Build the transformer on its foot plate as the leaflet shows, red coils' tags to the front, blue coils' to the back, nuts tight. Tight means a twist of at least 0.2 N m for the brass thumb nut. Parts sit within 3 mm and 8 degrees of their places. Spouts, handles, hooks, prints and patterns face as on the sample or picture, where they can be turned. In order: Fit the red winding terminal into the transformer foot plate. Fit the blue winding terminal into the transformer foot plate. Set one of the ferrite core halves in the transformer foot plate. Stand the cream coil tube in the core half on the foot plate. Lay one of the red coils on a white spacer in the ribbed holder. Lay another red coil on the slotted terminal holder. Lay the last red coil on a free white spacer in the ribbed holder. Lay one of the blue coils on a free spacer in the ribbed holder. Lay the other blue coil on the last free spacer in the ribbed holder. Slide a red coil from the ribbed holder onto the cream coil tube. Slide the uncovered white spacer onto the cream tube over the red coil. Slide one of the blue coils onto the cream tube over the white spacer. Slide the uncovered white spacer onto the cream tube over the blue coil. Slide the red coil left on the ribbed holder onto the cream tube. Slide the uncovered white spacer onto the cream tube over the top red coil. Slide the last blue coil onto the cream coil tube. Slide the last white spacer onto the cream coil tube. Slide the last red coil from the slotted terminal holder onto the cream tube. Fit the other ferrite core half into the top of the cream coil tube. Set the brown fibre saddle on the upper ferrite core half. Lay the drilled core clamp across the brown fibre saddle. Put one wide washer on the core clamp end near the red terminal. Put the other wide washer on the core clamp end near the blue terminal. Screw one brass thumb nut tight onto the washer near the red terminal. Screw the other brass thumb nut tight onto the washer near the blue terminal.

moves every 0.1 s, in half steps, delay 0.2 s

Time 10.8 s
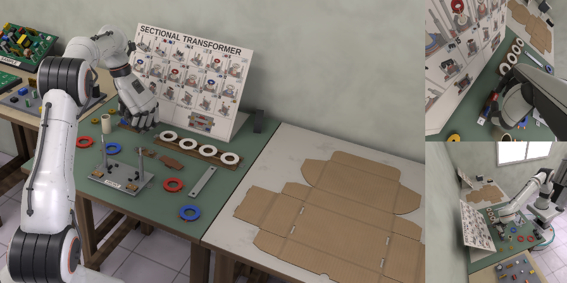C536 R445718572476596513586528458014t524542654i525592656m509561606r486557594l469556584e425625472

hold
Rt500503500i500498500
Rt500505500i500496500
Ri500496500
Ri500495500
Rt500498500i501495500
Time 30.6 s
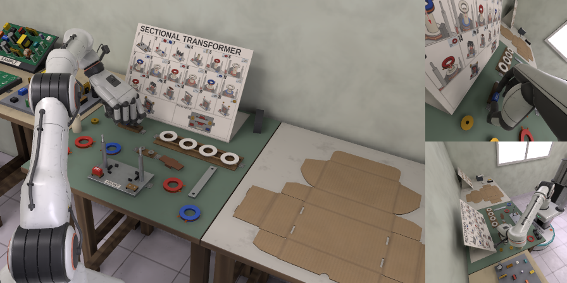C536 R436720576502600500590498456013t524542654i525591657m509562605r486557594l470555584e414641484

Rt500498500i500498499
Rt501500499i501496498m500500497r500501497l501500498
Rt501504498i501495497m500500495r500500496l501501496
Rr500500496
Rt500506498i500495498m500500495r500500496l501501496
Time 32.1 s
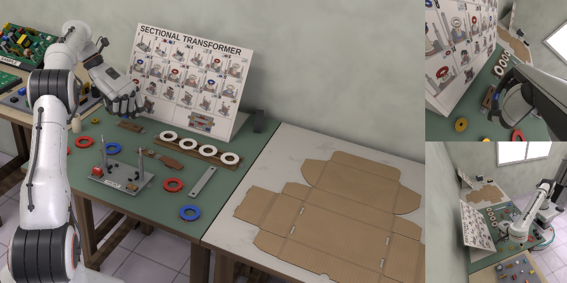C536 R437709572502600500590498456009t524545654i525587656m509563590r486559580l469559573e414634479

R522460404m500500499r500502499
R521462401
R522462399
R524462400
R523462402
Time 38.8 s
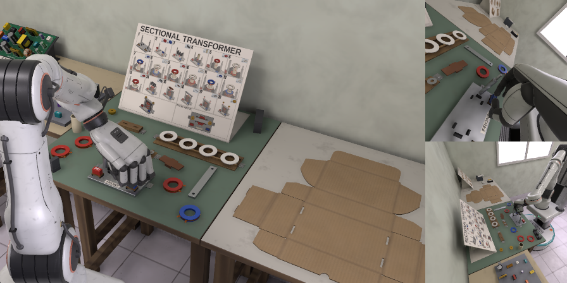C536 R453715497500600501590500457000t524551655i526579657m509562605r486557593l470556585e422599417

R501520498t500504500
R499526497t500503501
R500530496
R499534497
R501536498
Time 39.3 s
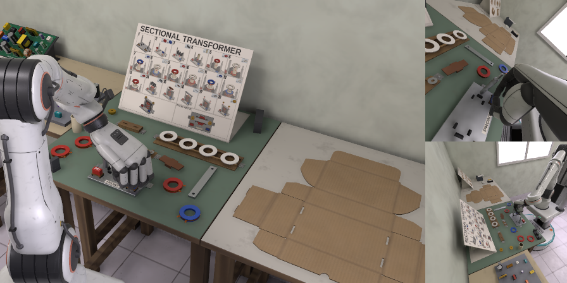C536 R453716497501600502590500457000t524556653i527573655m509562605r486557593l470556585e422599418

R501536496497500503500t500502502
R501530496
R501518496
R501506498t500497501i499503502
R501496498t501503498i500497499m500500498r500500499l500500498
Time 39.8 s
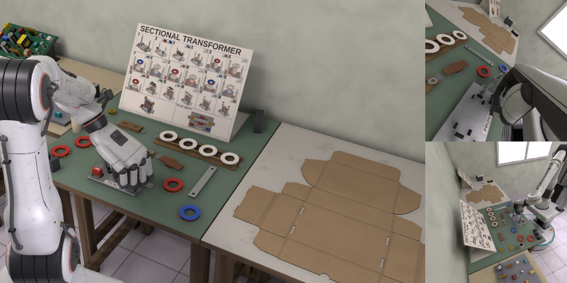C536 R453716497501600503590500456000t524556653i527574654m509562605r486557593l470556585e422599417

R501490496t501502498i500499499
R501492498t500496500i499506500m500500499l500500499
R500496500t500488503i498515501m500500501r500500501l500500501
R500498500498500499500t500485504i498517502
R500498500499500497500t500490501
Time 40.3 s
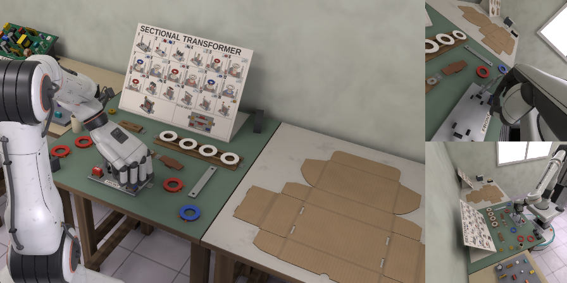C536 R453714497500600501590500456000t524554653i526577655m509562604r486557592l470556583e422599417

R500500500
hold
R501500498498500499500
hold
R500500500
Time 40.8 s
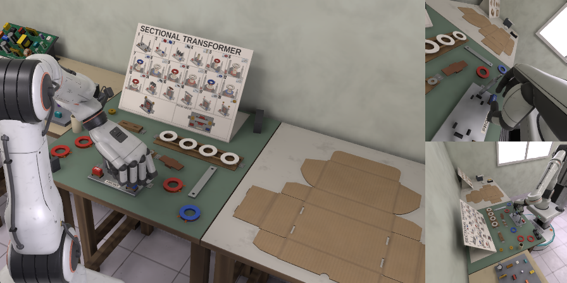C536 R453714497501600500590499456014t524542655i525592657m509562605r486557594l469556584e422599418

R500506500
R501514498
R501520498
R501520498
R500514500
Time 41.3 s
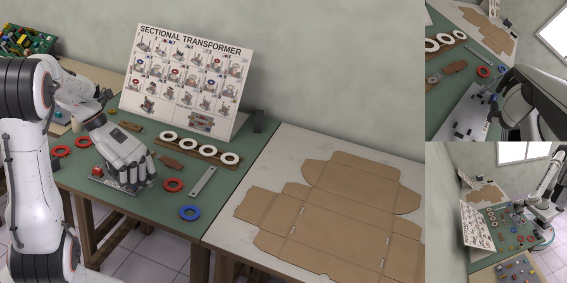C536 R453716497502600499590498456014t524542655i525592657m509562605r486557594l469556584e422599420

hold
hold
hold
Rt500507500i500494500
hold
hold
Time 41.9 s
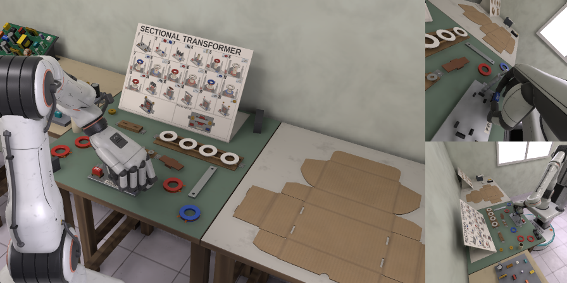C536 R452719497502600499590498456014t524542655i525592657m509562605r486557594l469556584e422599421

R501500498t500501499i500499499m500500499r500500499l501500499
Ri500499498m500500497r500501497l501500498
Rm500500496l501500497
R501498498r500501497
R501496498
hold
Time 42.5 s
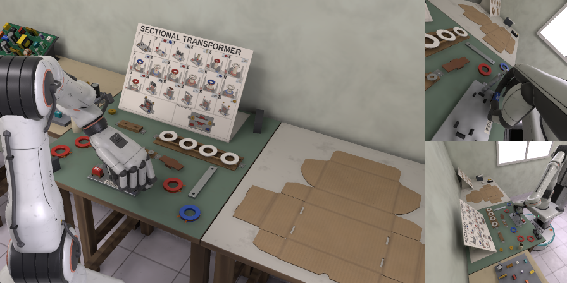C536 R452719497502600499590498456010t524545655i525589657m509562601r486558590l470556582e422599421

R501496498
R501494498
hold
hold
R502498501
hold
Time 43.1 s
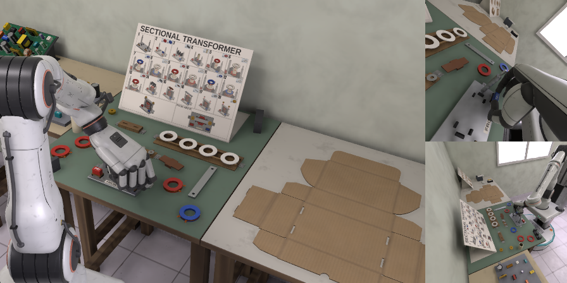C536 R452718497502600499590498457010t524545655i525589657m509562601r486558590l470556581e422599420

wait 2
Rt500501500i500499500m500500499
R501498498t500501500i500499500m500500501
Rt500499500i500501500m500500501
Rt500498500i500502500m500500501
Rt500497500i500503500
Ri500502500m500500499
Rm500500501r500500501l500500501
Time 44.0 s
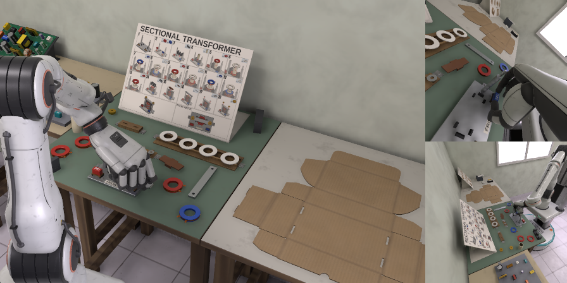C536 R452718497502600499590498457013t524543655i525591657m509562601r486558590l470556581e422599420

Rt501499499m500500503r500500503l500500502
R500492500l500500503
R500482500m499500503r499499502
R501478498r499499501
R501480498r500499501
R501484498r500500501
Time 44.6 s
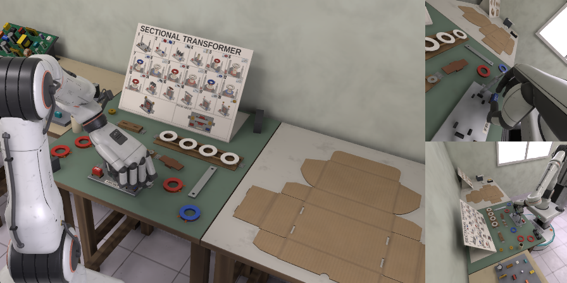C536 R452715497502600500590498457015t524541654i525592657m509562605r486557593l470556584e422599418

R501488498
hold
hold
hold
R497482501501502498500
R488468504503506499500
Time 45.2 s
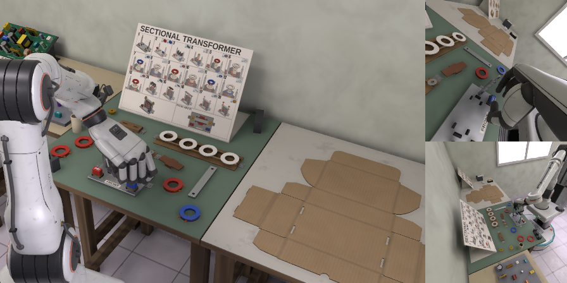C536 R452713497502600499590498456015t524541654i525592657m508562605r486557594l470556584e422599417

R468474511503518499500
R450488517503528497500
R439496524503532497500
R435498524505534498500
R435498524505536498500
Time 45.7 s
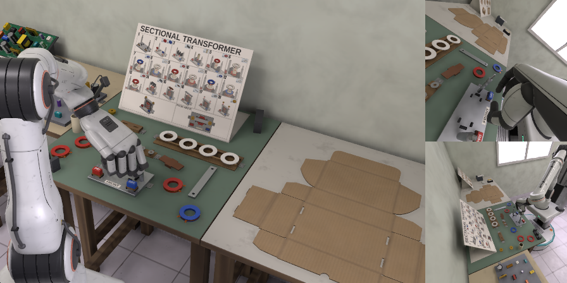C536 R444707500504600502582498443015t524541654i525592657m508562605r486557594l470556584e421600423

R433498523503536497500
R433498523503536499500
R435498524504536500500
R435498524505534498500
R433498523503534497500
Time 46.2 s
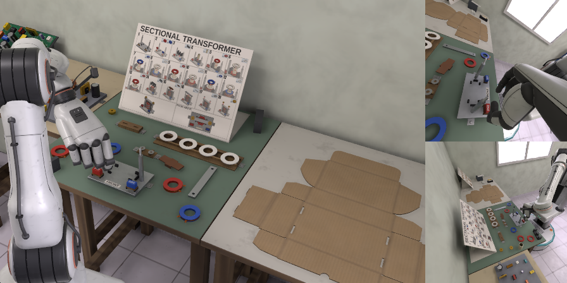C536 R426707507509600503558497418015t524541654i525592657m508562605r486557594l470556584e416604438

R434496526503536497500
R434496526503536497500
R433498523503536497500
R435498524501536496500
R434496526501536498500
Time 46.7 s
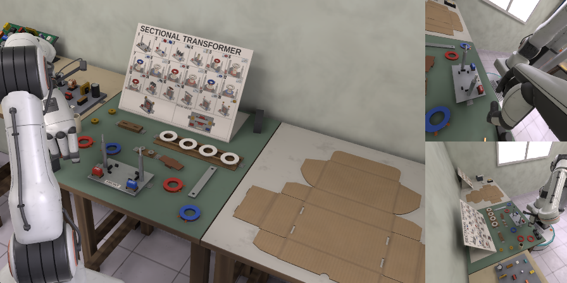C536 R408706514516599502527498404015t524541654i525592657m508562605r486557594l470556584e410610451

R437498525503534497500
R442500522503532497500
R450504519501528498500
R468514511500518500500
R486522503
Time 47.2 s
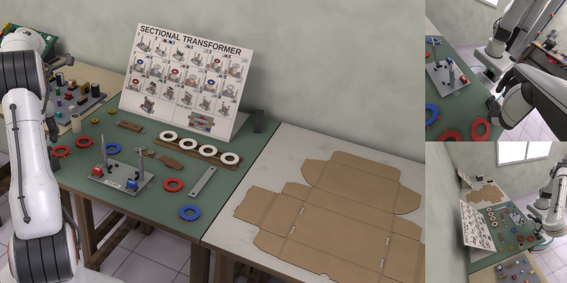C536 R391705521521598497495498400015t524541654i525592657m508562605r486557594l470556584e405619463

R497518501
R501510498
R501504498502500501500
R501500498
hold
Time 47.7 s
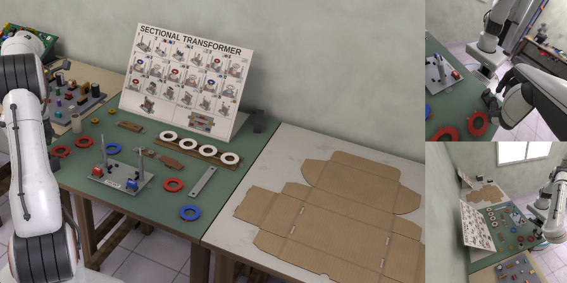C536 R388710522520598496489498401015t524541654i525592657m508562605r486557594l470556584e404620464

hold
hold
R503508497502502501500
R503520497
R501524496
R501524496
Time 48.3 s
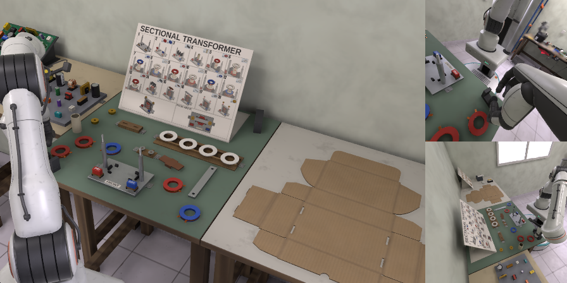C536 R388712522520598497488499401015t524541654i525592657m508562605r486557594l470556584e404620465

R501520498
R501514498
hold
hold
hold
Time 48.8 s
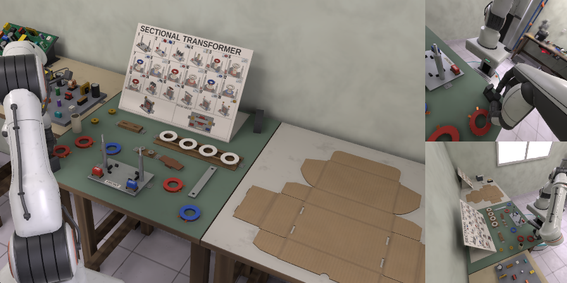C536 R388717522520598496488499401015t524541654i525592657m508562605r486557594l470556584e404622466

hold
hold
hold
R501498496
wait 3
Rt500505500i500494499
hold
Ri500495500
Rt500502500i501495500
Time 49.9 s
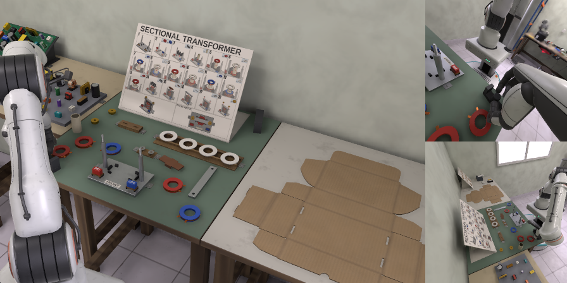C536 R388717522520598497488499401012t525543654i525590657m508562605r486557594l470556584e404621465

Rt500497500i501495500
Rt500498500i500499499
Rt500503498i500496497m500500498r500500498l500500499
Rt501510496i501492495m501500495r500500496l501500496
Rt501513495i502488494r500500496
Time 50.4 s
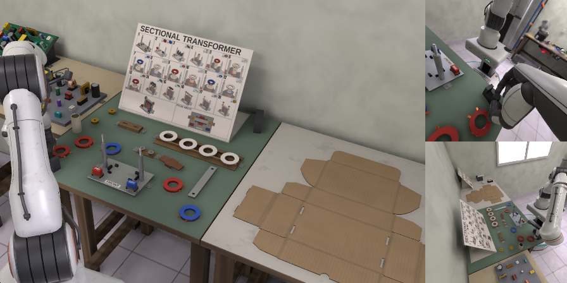C536 R388717522520598497489499401009t524543654i525586657m508561605r486557594l470556584e404621465

Rm500500495r500500496l501501496
R501496498t501512496i502488495m500500496r500500496l501501496
Rm500500496r500501496
Rm500500496r500501496l500501497
Rm500500496r500501496l500501497
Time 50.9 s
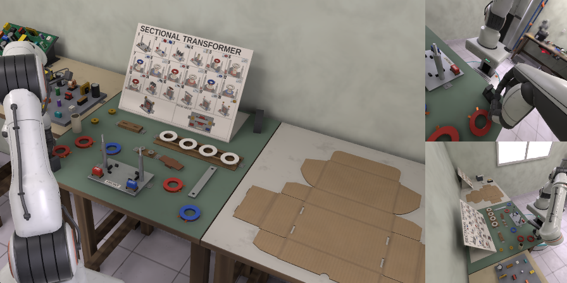C536 R388717522520598497488499401006t524546654i525584656m509562597r486557587l470557578e404621465

R501490498m500500496r500501496l500501497
R501476498m500501496r500501496l500501497
R503452497
R508426495m500502498r499502498l500501498
R523414485500498500500
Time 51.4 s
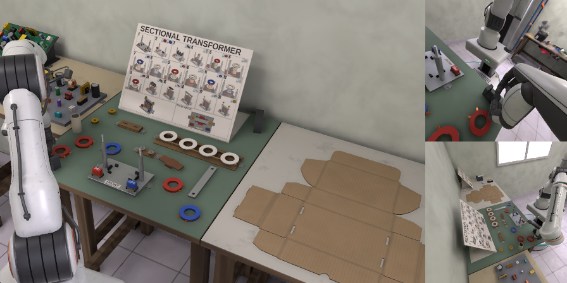C536 R388714522520598497489499401006t524546654i525584656m509562591r486558581l469559574e404620464

R547416473
R568434462501498498500t502513495m500500499r500502499
R584454455499496497500
R590470451496496499500
R592476450496496499500
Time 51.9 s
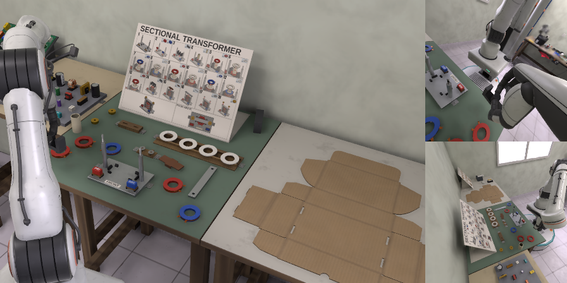C536 R400694516519598499491500400007t524546654i525584656m509564589r486560580l469560572e412610451

R596476452499494497500
R597476460499494497500
R598476485497492497500
R597480516497488497500
R589500537497486497500
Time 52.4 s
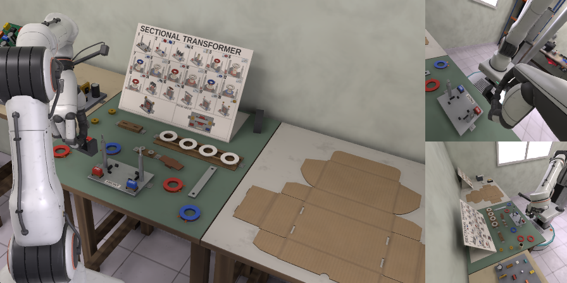C536 R425688504519598500497500400007t524546654i525584656m509564589r486561579l469559572e420604438

R573532544498488495500
R549564534500490496500
R524586516
R506586502
R501568498
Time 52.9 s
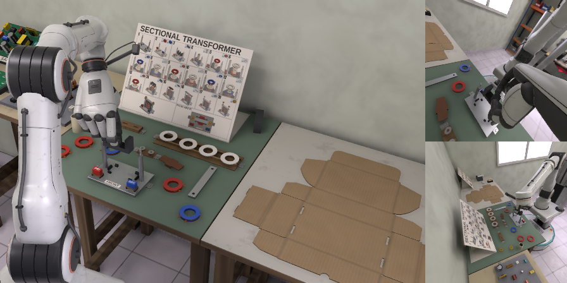C536 R444696513520598500507498400007t524546654i525584656m509564589r486561579l469559572e423608448

R501546496
R501524496
R500512496
hold
R501498498
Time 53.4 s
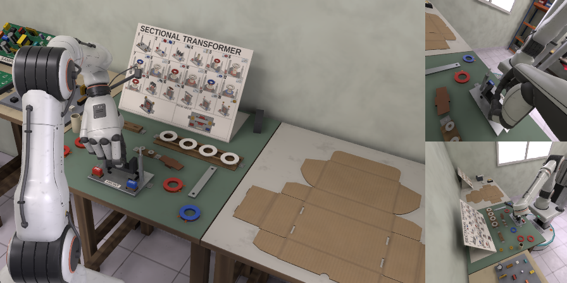C536 R444711513521598500507498400007t524546654i525584656m509564589r486561579l469559572e422609451

hold
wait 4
R501500496500504500500
R504504495499508502500
R503508497499508502500
R501510496
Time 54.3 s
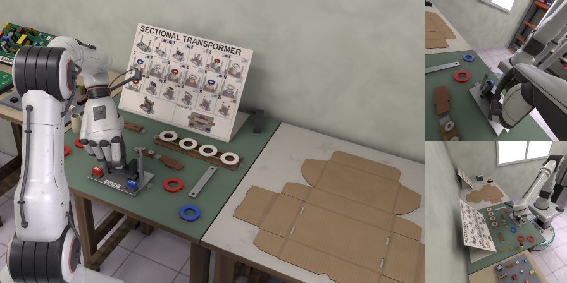C536 R444711513521598500505499400007t524546654i525584656m509564589r486561579l469559572e423610452

R501510498
R501508498
hold
hold
R501500498t502509496i502491496
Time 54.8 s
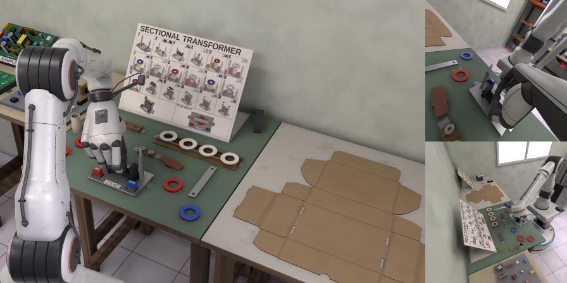C536 R444715513520598499503498400007t524546654i525584656m509564589r486561579l469559572e423610453

Rt501503499i501497499
Rt500499500i500501500
hold
Rt499498500i499502500
Rt500498500i500502500
Rt500496500i500504500
Ri500503500
Rt500499500i499503500m500499505r500498503l501498503
Rm500499508r500499505l500498505
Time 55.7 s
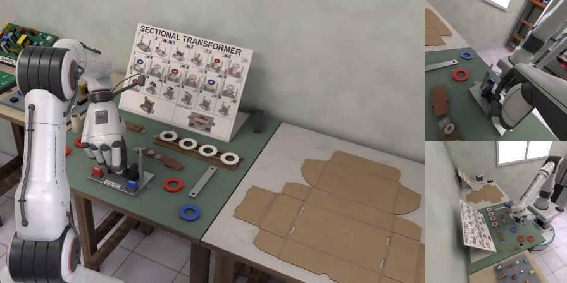C536 R444715513520598499503498400013t524542654i525589656m509564589r486561579l469559572e423610453

R501496498m500500510r500495507l501497508
R501488498i500501500m500500509r500498508l501498507
R501478498m500499508r500500505l500500504
R501476498m499500503r500501505l500500502
R501480498m499500503r500500503l500500503
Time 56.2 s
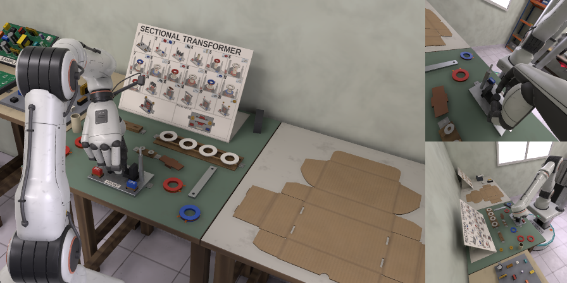C536 R444713513520598499503498400014t524541654i524591657m509562601r486557588l470556581e423610452

R501486498r500500503l501500502
R501490496r500499502l501500502
Rm500500501l501499501
hold
hold
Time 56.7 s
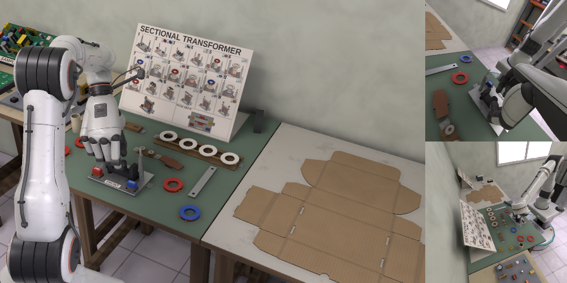C536 R444709513520598499503499400014t524541654i525592657m508562605r486557593l470556584e423609451

R501480498
R500458500
R493432506502496501500
R485418516499490502500t500497500i500503500
R470430533499478504500t499496501i499504500
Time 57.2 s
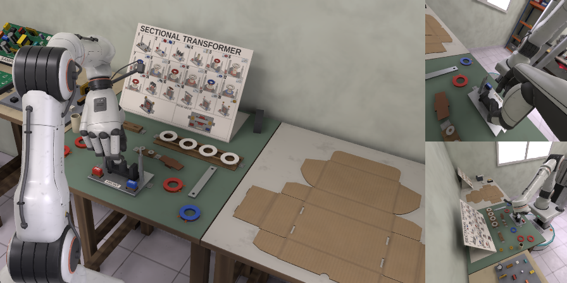C536 R444701514520598500504499400014t524541654i525592657m509562605r486557594l470555584e423608448

R454454551499468504500
R447478559499464504500t500498500
R446496561498464506500
R448504561498464506500
R449504560500464506500
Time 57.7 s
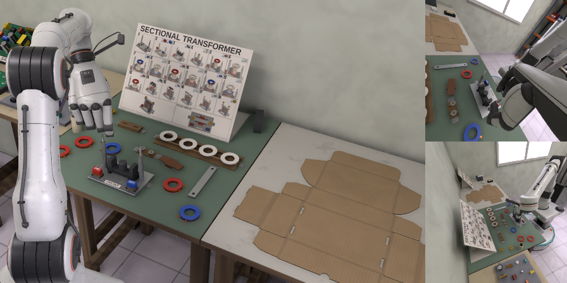C536 R432690527515599503532498405020t524537655i524596657m509562605r486557594l470555584e418611454

R446504561500464506500
R446502561498462506500
R448504561498462506500
R448502561500464506500
R448502561498462506500
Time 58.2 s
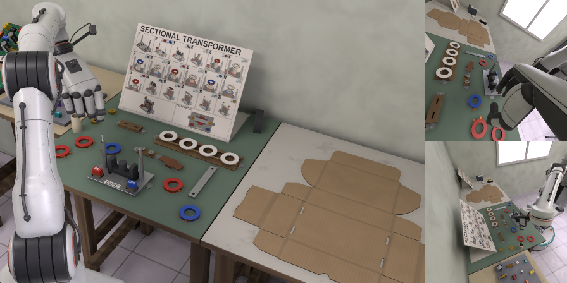C536 R418691544508600503562497421021t524537654i524596657m509562605r486557594l470555584e410620465

R448504561498462506500
R446508561498464506500
R448514561498464506500
R456534552499470504500
R468554537499478502500
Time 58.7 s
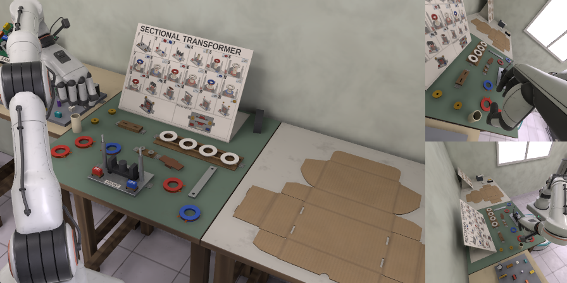C536 R403694561503600500585498447021t524537654i524596657m509562605r486557594l470555584e401633476

R482550519501486503500
R493536506
R500520500
R500512500
hold
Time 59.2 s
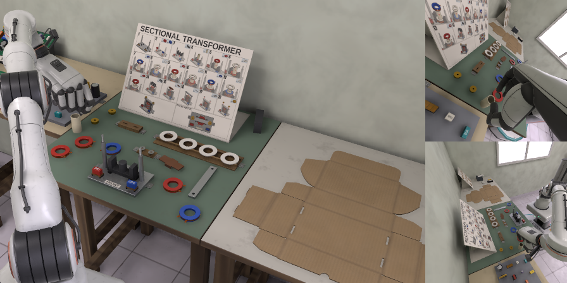C536 R399705567502600499590498456021t524537654i524596657m509562605r486557594l470555584e398638479

hold
hold
hold
hold
R503508499
R503520499
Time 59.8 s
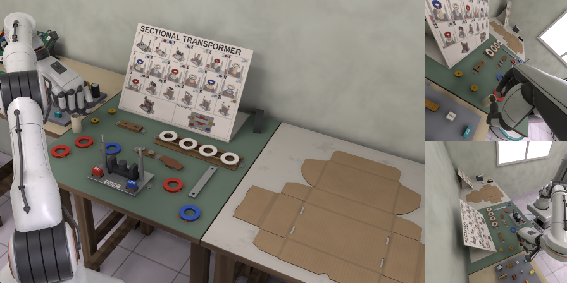C536 R398706567501600500590499456021t524537654i524596657m509562605r486557594l470555584e398638479

R503526499
R501526496
R501520496
R501512498
hold
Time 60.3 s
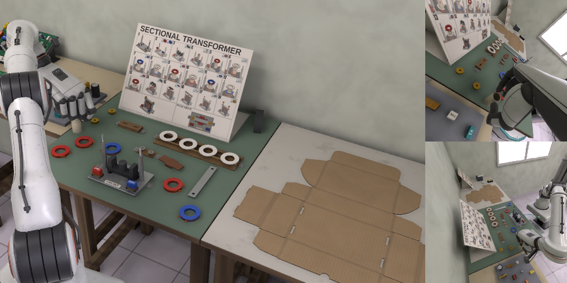C536 R399713567501600500590499456021t524537654i524596657m509562605r486557594l470555584e398639479

hold
hold
Rt501506500i501495500
hold
Rt500505500i500495500
Ri501494500
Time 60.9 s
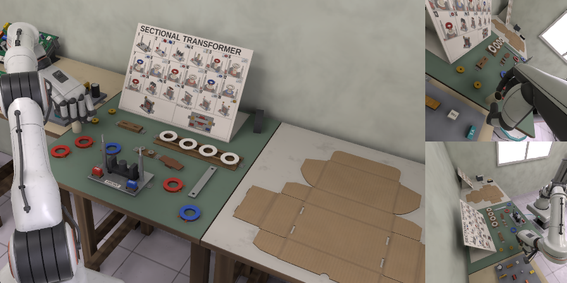C536 R399713567501600500590499456017t524540655i524594657m509562605r486557594l470555584e398639479

hold
Rt500497500i500499499
Rt500500499i500498498m500500499r500501499l500501499
Rt501503498i500497497m500500495r500500496l501500496
Ri501495498l501501496
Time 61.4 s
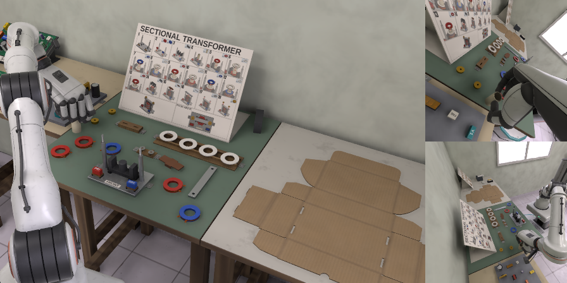C536 R399713567501600500590499456013t524541655i525590657m509562605r486557594l470555584e398639479

Rt501506498i501494498m500500495r500500496l501501496
Rt500505499m500500496r499500496l501501496
Rm500500496r499500496
R503492497t500505499m500500496r500501496l500501497
R503478497i500495499m500500496r500501496l500501497
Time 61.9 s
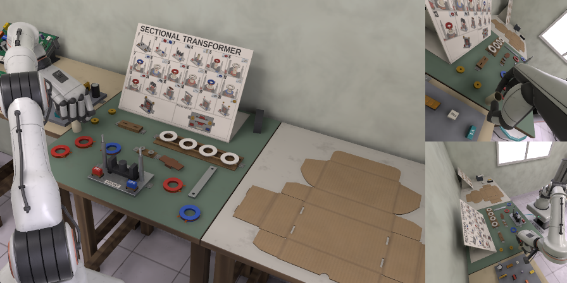C536 R399713567501600500590499456011t525543654i525587656m509562598r486557587l470557578e398639479

R517470489500504500500t500506499m500500496r500501496l500501497
R544470476500510500500i501494498m501500496r500501496l500501497
R568474464500514500500t500506498m500501496
R581474458500518500500r499502498l500501498
R585478454498520499500
